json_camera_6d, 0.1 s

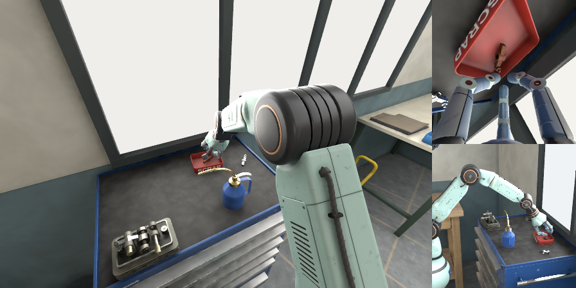R -16 23 826, -20 36 91, -44 -86 24, 16, tips 0 -16 147, 14 8 147, -14 8 146. Base. Camera 566, 0 -81 -58
{"arm": {"position": [-0.016, 0.023, 0.826], "rotation": [-0.872, 0.356, -0.335, -0.445, -0.862, 0.243], "gripper": 0.016, "thumb": [0.000, -0.016, 0.147], "index": [0.014, 0.008, 0.147], "middle": [-0.014, 0.008, 0.146]}, "base": [0.000, 0.000, 0.000]}

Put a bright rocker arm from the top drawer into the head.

{"arm": {"position": [0.004, 0.012, 0.819], "rotation": [-0.860, 0.371, -0.351, -0.480, -0.821, 0.307], "gripper": 0.016, "thumb": [0.000, -0.016, 0.147], "index": [0.014, 0.008, 0.147], "middle": [-0.014, 0.008, 0.146]}, "base": [0.000, 0.000, 0.000]}
